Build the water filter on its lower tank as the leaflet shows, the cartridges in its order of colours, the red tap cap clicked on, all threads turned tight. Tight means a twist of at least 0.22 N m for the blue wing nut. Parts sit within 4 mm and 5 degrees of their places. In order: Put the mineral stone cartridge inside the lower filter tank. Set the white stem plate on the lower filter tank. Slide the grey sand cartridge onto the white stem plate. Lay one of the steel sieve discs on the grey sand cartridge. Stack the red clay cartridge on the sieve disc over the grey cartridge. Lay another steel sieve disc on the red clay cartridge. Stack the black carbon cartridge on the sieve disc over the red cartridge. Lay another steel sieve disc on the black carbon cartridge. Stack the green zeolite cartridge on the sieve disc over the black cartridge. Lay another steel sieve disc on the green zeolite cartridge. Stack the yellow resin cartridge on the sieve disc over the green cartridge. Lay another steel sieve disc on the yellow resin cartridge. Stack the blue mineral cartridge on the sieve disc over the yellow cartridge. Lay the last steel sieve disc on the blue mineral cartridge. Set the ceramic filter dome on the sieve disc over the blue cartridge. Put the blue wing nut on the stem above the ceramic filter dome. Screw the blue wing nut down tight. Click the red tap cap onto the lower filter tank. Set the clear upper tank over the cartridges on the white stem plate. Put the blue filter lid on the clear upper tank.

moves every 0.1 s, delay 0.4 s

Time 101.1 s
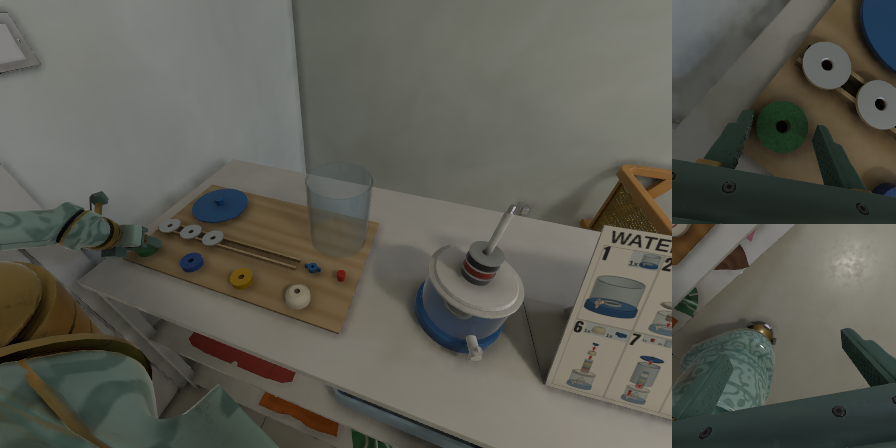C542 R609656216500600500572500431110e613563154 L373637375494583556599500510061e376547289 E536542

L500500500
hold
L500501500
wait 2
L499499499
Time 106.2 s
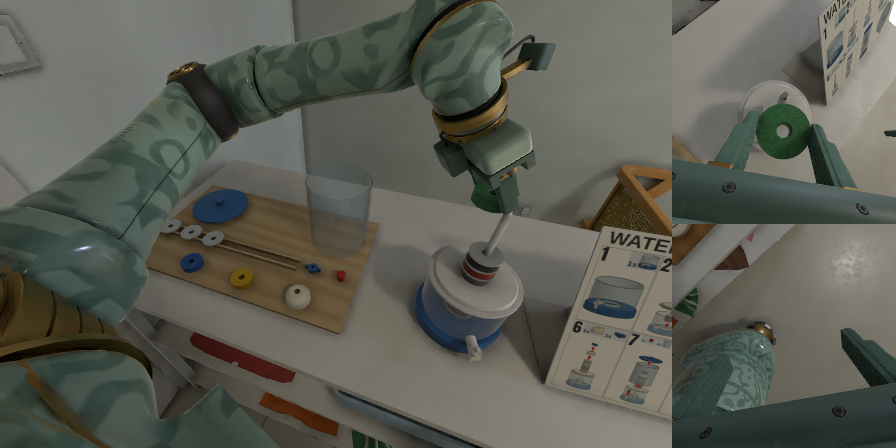C542 R609657216500600500572500431110e613563155 L555560328555583511520500402050e458535341 E536542

L521500505
L513503503
L506507501
L502511500
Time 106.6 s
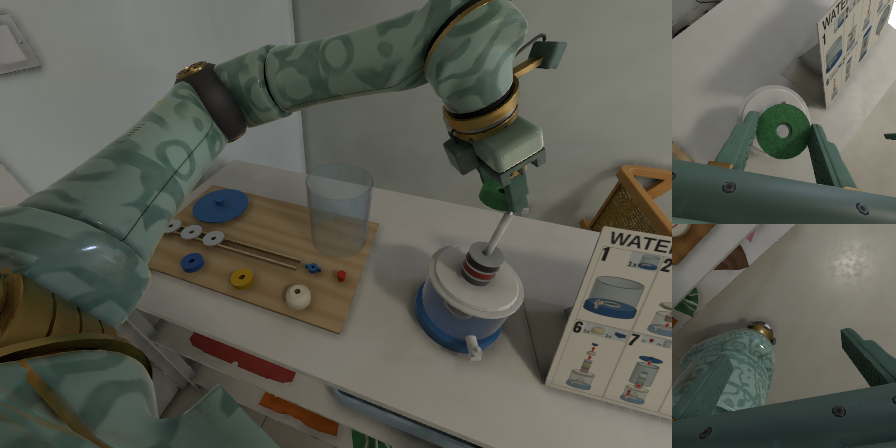C542 R609657216500600500572500431110e613563155 L559560329555583511520500402050e462534341 E536542

L500514500
L499516500
L499518500
L499526500
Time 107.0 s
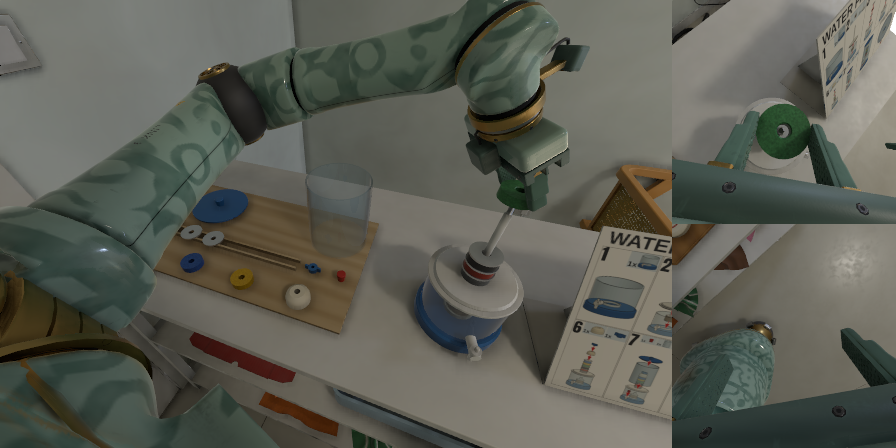C542 R609657216500600500572500431110e613563155 L565562331555583512520500402050e468535340 E536542

L499535500
L500541500
L500540500
L499530499
